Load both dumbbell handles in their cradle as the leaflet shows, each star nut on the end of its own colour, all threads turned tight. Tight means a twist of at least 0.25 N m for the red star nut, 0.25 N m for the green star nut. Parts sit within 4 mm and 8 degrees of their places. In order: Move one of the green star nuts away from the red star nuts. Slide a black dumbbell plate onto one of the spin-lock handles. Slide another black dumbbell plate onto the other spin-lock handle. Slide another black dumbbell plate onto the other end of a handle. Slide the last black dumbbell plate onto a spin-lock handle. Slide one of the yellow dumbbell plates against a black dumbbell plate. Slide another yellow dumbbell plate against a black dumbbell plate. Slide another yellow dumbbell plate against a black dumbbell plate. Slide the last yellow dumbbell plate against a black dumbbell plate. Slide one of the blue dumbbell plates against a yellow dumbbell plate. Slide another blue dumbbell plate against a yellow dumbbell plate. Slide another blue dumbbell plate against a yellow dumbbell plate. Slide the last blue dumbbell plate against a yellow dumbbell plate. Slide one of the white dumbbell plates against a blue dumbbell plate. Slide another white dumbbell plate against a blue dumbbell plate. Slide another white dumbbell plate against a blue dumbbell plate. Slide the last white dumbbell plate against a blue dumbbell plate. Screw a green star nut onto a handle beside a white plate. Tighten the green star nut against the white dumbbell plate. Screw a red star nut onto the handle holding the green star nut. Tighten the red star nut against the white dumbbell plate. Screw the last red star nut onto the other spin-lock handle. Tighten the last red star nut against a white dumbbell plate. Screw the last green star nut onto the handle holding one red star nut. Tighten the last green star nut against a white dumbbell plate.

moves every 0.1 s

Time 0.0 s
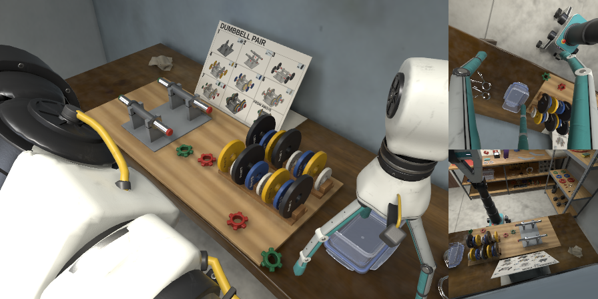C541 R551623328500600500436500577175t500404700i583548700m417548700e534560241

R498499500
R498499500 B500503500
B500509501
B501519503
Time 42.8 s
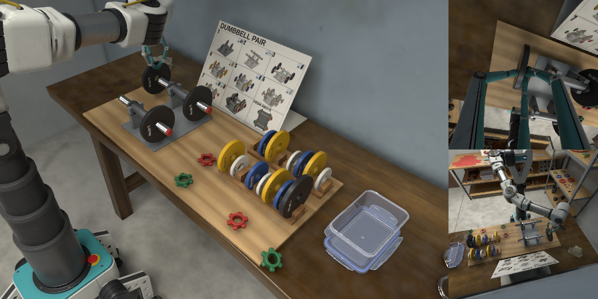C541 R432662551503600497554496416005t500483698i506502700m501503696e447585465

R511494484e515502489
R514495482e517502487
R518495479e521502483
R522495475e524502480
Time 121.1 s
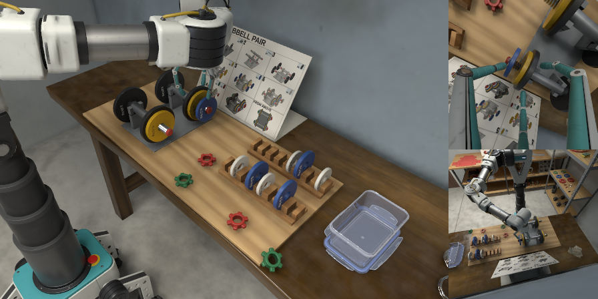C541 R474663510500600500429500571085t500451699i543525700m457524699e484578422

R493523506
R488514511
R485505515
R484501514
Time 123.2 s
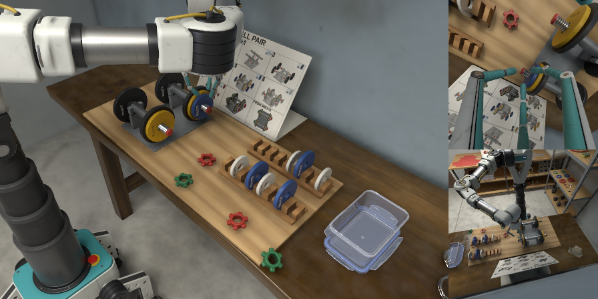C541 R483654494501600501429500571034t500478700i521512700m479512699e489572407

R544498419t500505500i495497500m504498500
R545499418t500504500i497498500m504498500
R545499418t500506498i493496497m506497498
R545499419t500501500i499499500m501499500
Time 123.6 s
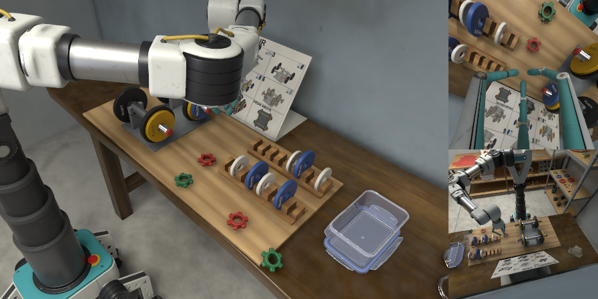C541 R498654468500600501429500571019t500483698i513508698m486508698e491571382

R545499420m500500501
R544499421e486493435
R542501424
R536510435
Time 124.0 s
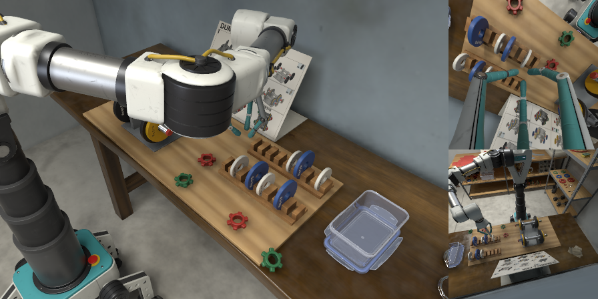C541 R513654444500600501429500571023t500481700i516509700m484509700e487570361

R527521448
R517530466
R510531481
R504523491
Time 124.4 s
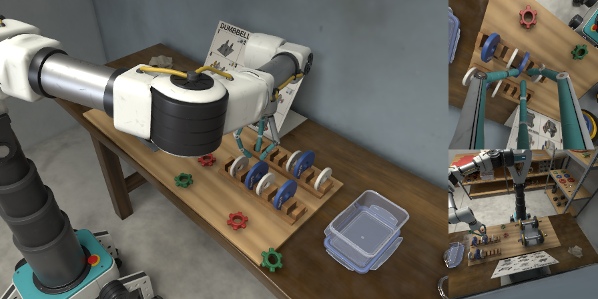C541 R519663433500600500429500571023t500481700i516509700m484509700e484571353

hold
R499504499
hold
hold
hold
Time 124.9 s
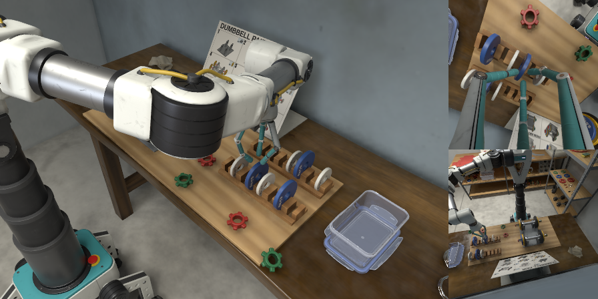C541 R520666432500600500429500571023t500481700i516509700m484509700e484572353

R498506501500499500500
R498514501t500503500i497498500m503498500
R498521501t500505500i495497500m505497500
R499522501t500505500i495497500m505497500
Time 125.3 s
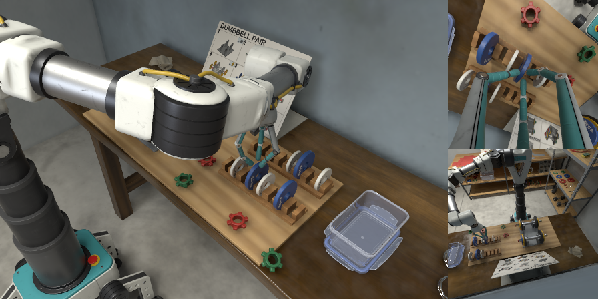C541 R520670432500600500429500570016t500485700i512507700m488507700e484573353

R499516500t500505500i495497500m505497500
R499509500500500500500t500504498i496497498m504497498
Rt500512495i487491494m512491494
R498501500t500520492i480486490m520486490
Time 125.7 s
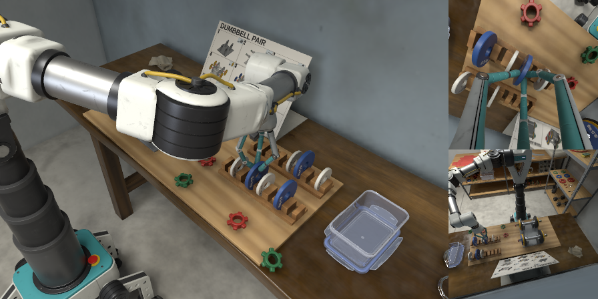C541 R520674432500600500429500570007t500486699i505506698m494506698e485574354

Rt500522492i480485490m520485490
Ri484485491m517485491
Rt500520492i485484491m516484491
Ri488484492m513484492
Ri489483492m512483492
hold
Ri490482492m511483492
R498497500
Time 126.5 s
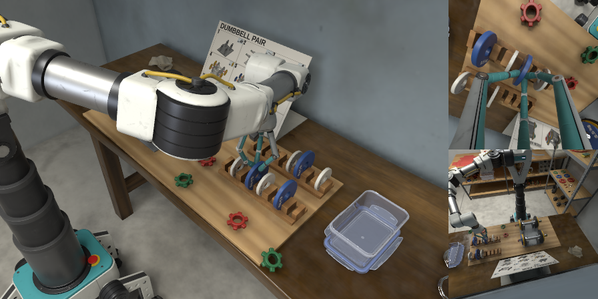C541 R520674432500600500429500570003t500486698i503505697m497504697e485574355

R498492500i491482493m510483492
R498481500
R498466501t500522492i492482493m509483493
R494450503
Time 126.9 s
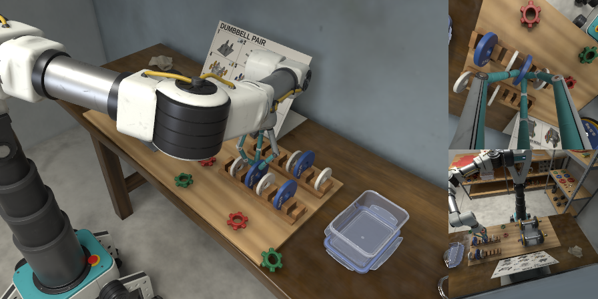C541 R520670432500600500429500570003t500485699i503504697m497504697e484573354

R487440506i493482494m508483494
R474442512e499485495
R461452518i494482494m506482494e501485500
R447468524
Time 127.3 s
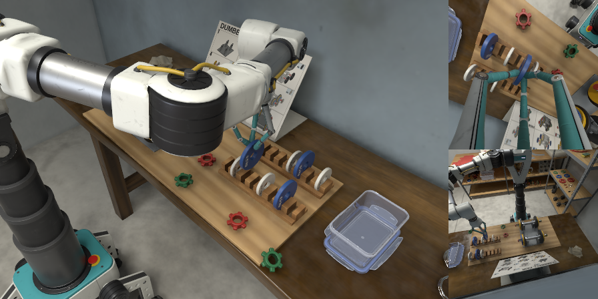C541 R514653435500600501429500570003t500485699i503503697m497503697e484569352

R438482528
R433491530i495482494m505482494
R431496531
R430497531
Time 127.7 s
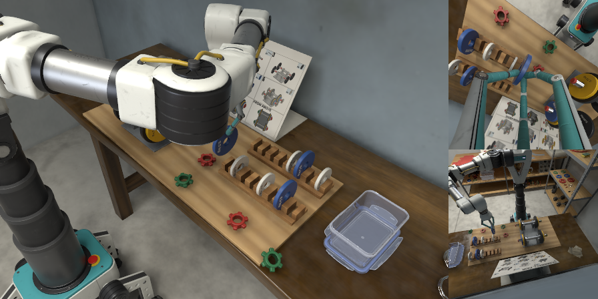C541 R494650444501600500429500570003t500484699i503503697m497503697e486568356

R430498531
R431501531
R433506530e509506536
R442518525
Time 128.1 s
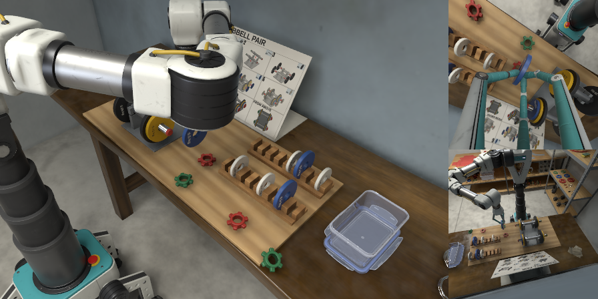C541 R473651454501600500429500570003t500484699i503503697m497503697e489570367

R453530520t500524491
R469537513
R482535507
R491524503
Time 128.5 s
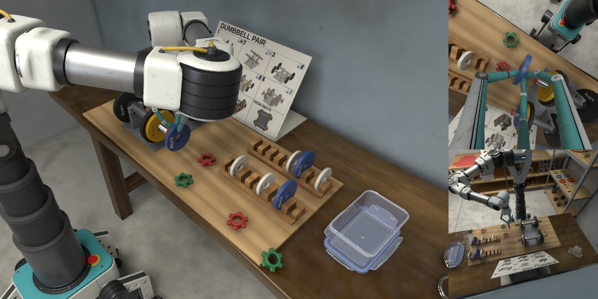C541 R461661459500600500429500570003t500484699i503503697m497503697e490575377

hold
hold
hold
hold
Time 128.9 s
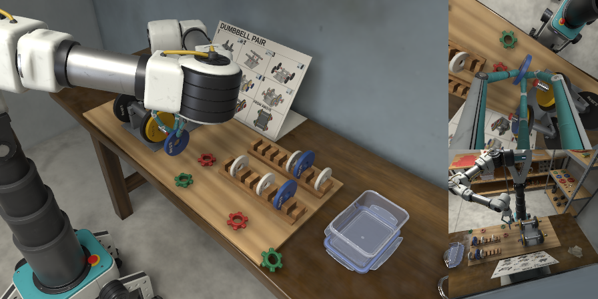C541 R460665459500600500429500570003t500484699i503503697m497503697e490576377

R495499509499501499500
R492500518
R488501526498502498500
R486501529
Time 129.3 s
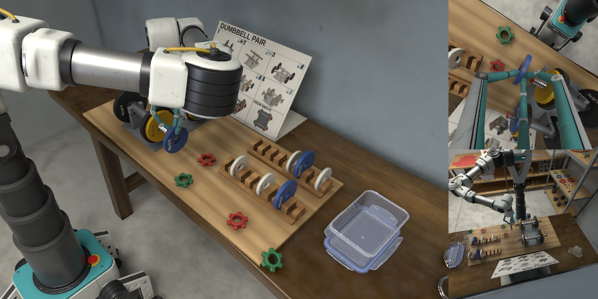C541 R458666464501600499430502571003t500484699i503503697m497503697e490578383

R485500525
R485498520t500525490m504483494e500501523
R487497515500501499500e500500517
R487497513e500498515
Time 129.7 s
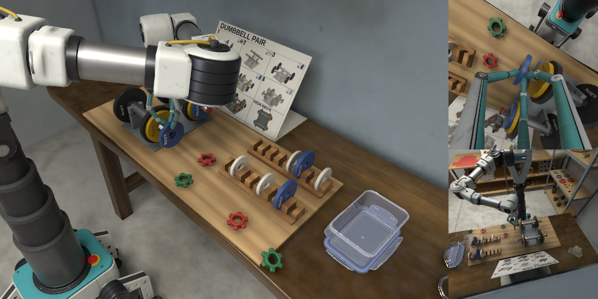C541 R454666471502600498430503572003t500484699i503503697m497503697e490579392

R485497514
R484499515t500519493i496488496m504488496
R487499511t500507498i499496499m501496499
R492497506t500499500i501500500m499500500
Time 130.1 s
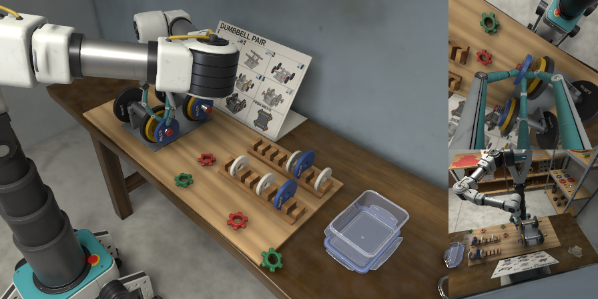C541 R450666475502600498431503572004t500484699i504503698m497503698e489579398

R497490501t500499500i501501500m499501500
R498482500t500501500i500500499m500500499
R498476500501499501500t500501500i500500499m500500499
R497474501502498502500t500497500i503501500m497501500
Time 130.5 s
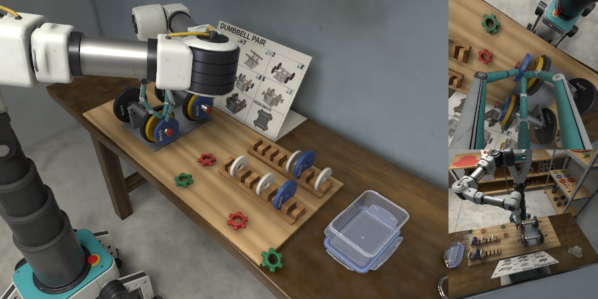C541 R450661475502600499430502572008t500482699i506504697m495504697e489578398

R495479503t500490499i513507501m487507501
R492486506t500485500i518510502m482510502
R490492509t500483500i520511501m480511501
R489496511t500484501i518510501m482510501
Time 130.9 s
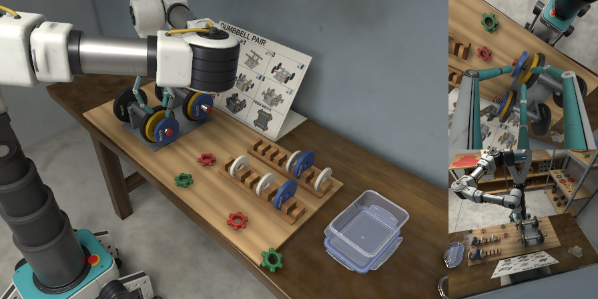C541 R448657477500600500429500571052t500463699i526515699m474516699e490576399

R488500510t500484500i517509500m483509500
R489504509t500487500i513508500m486507500
R491513507t500494500
R494522505t500499500
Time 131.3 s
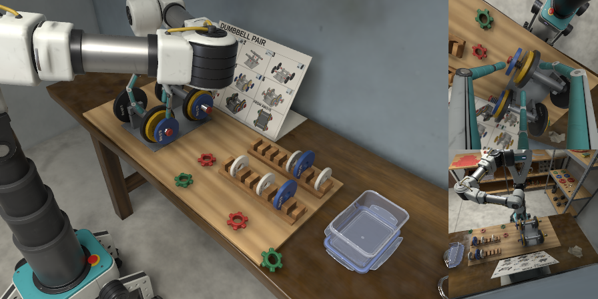C541 R445659480500600500429500571086t500449700i542524699m458524699e489577403

R496529503t500502500
R496530502
R492523505
R488514510e497506512
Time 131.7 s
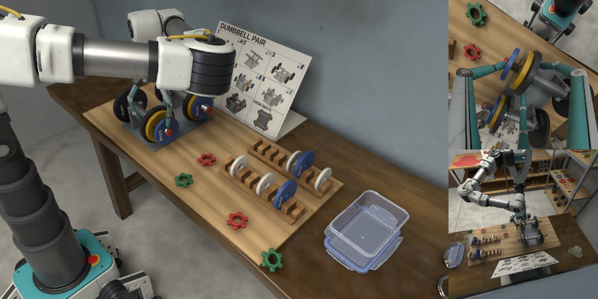C541 R444668481500600500429500571087t500448700i542525699m457524699e488582405

R485506514
R485502515t500503500
R492500507t500503500
R500499498t500504500
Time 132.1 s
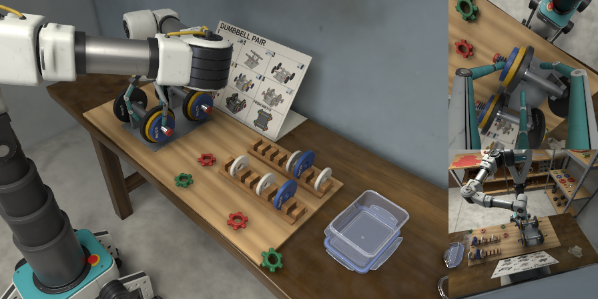C541 R440669484501600500429501571086t500449700i542525699m457524699e486582410

R504499494
hold
hold
Rt500499500
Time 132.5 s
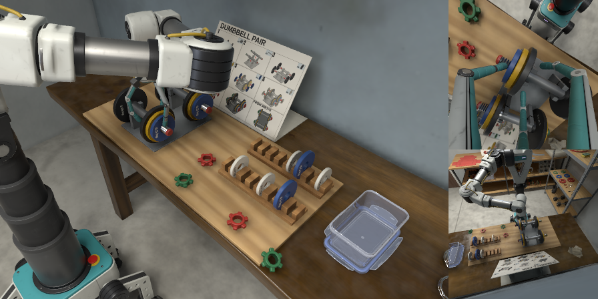C541 R442669483500600500429500571084t500452700i542525699m457524699e487582408

hold
Rt500498500
R499497500t500499500
R498489500
R499478500500499500500t500503500i498498501m503499501
R502466499500497500500t500508500i493495500m508496500
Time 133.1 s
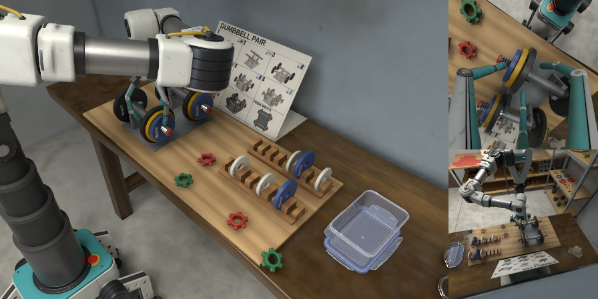C541 R442667483500600500429500571084t500452700i542524699m458524699e487581408

R509459497500492500500t500512500i490494500m511494500
R522463492500482500500t500512500i490494500m510494500
R536473486500471500500t500512500i490494500m510494500
R552484480500458500500t500512500i490494500m510494500
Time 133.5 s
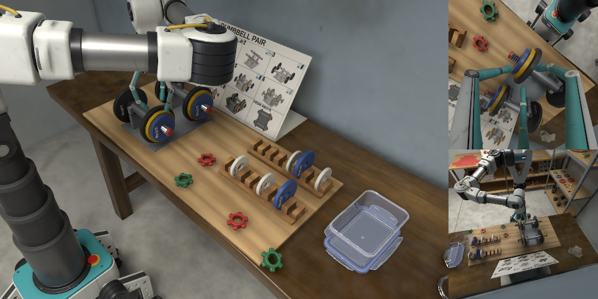C541 R447656481500600500419500559054t500467700i529517699m471517699e489575403

R564492475500448500500t500512500i490494500m510494500e505486451
R572497473500442500500t500506500i490494500m510494500
R576499471500439500500t500506498i493496498m507496498
R577499471500438499500t500502500i499500500m501500500
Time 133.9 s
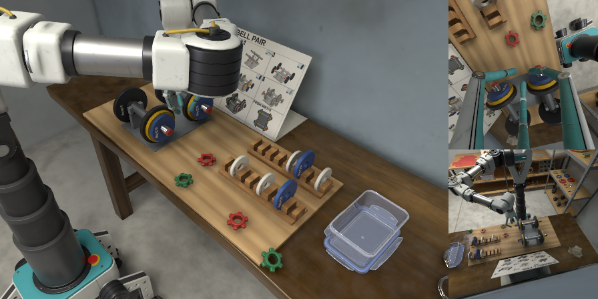C541 R469654473499600500400499505027t500479699i517509699m483509699e491572388

R578498471500437499500t500502499i497499499m503498499
R577498471500437499500t500509498i488493497m512493497
R577498471500437499500t500501500i499500500m501500500
R577498471500436499500t500507499i493496498m507496498
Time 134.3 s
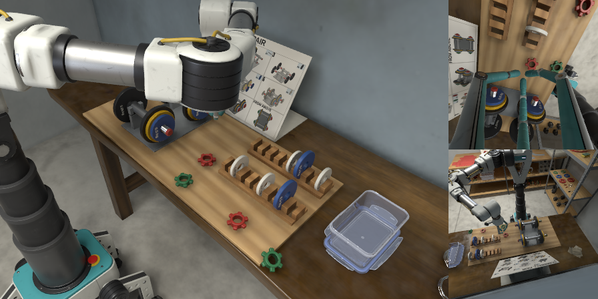C541 R494654465499600500419499441011t500486698i510506697m491505697e490570376

R577498471500436499500t500496502i506504503m493504503e498495484
R577499471500436499500
R578499470501437499500i506503502
R578499470501437499500m498501500
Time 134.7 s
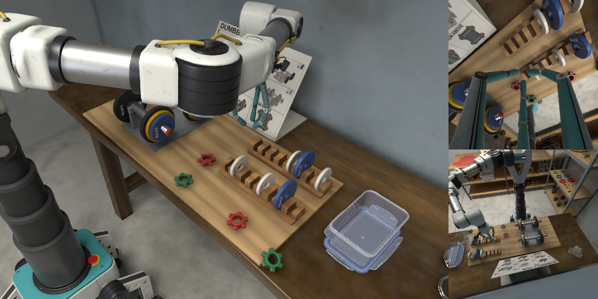C541 R519654456499600500475499403023t500482700i515509700m484509700e490569373

R577498470501437499500
R575500471500438499500
R571502473500441498500
R560512477500450498500
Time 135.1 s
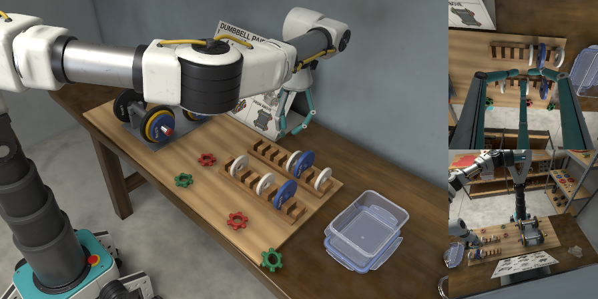C541 R543654447499600500540500408024t500482700i516509700m484509699e490570376

R546521482500461498500
R529529488500474499500
R516530493500485499500
R506522497
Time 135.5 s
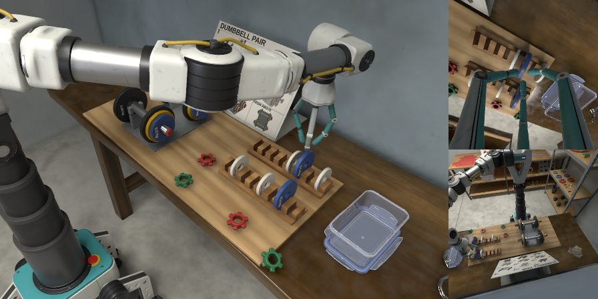C541 R556662443499600500569501428024t500482700i516509700m484509699e490574383

R501511498500497499500
hold
hold
hold
